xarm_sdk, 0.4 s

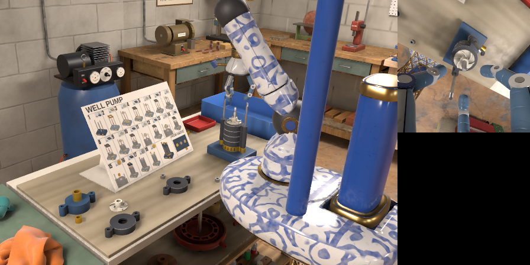R 417 -226 267, 0 0 -100, 2 -100 0, 59, tips 0 -39 147, 32 19 146, -32 18 146. Base. Camera -420 961 737, 60 -70 -40, -75 -66 4
arm.set_servo_cartesian([417.0, -225.9, 266.8, 179.8, -0.2, 1.0])
arm.set_gripper_position(355)
arm.move_thumb(0.0, -38.5, 146.5)
arm.move_index(32.4, 18.7, 146.3)
arm.move_middle(-32.3, 18.3, 146.5)
base.move(0.0, 0.0, 0.0)

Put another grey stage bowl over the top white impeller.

arm.set_servo_cartesian([413.7, -156.5, 295.5, 180.1, 0.4, 19.9])
arm.set_gripper_position(524)
arm.move_thumb(0.0, -51.5, 146.5)
arm.move_index(45.0, 26.3, 146.3)
arm.move_middle(-44.8, 26.0, 146.4)
base.move(-0.1, 0.2, 0.0)
